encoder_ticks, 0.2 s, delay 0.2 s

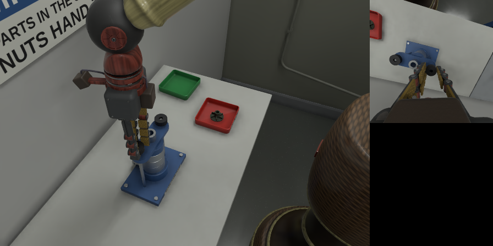R joints -41 24 25 74 0 56 -167, 534 434 185, 0 1 -100, -46 89 1, 30. Torso joints 261. Camera 229 692 670, 39 -56 -73, -82 -57 0
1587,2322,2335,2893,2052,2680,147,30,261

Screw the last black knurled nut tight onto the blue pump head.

1586,2329,2339,2892,2052,2670,147,24,261
